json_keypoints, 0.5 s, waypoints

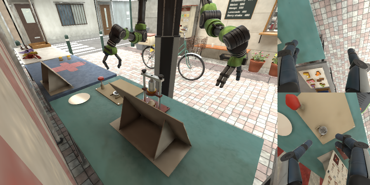R 505 -384 1037, 0 3 -100, -44 90 2, 60, tips 0 -39 145, 12 38 146, -12 38 146. L 660 324 1032, 0 0 -100, -58 82 0, 126, tips 0 75 145, 12 -74 147, -12 -74 147. Base. Camera 1359 -35 1358, -84 -17 -52, -17 98 -4
{"right": {"points": [505.0, -387.0, 1157.3, 522.4, -420.0, 1036.3, 486.6, -348.0, 1038.3], "thumb": [0.0, -39.4, 145.3], "index": [11.5, 38.4, 146.3], "middle": [-11.5, 37.8, 146.2]}, "left": {"points": [660.6, 324.4, 1151.7, 618.1, 383.6, 1031.7, 702.4, 264.3, 1031.8], "thumb": [0.0, 75.2, 145.4], "index": [11.5, -74.1, 146.5], "middle": [-11.5, -74.1, 146.5]}, "base": [0.0, 0.0, 0.000]}

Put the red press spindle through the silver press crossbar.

{"right": {"points": [446.5, -532.9, 1079.3, 464.9, -569.2, 959.4, 428.8, -496.9, 959.2], "thumb": [0.0, -40.1, 145.1], "index": [11.5, 38.3, 146.3], "middle": [-11.5, 38.2, 146.3]}, "left": {"points": [660.8, 324.3, 1151.8, 618.2, 383.4, 1031.7, 702.5, 264.1, 1031.8]}, "base": [-0.1, 0.0, 0.000]}
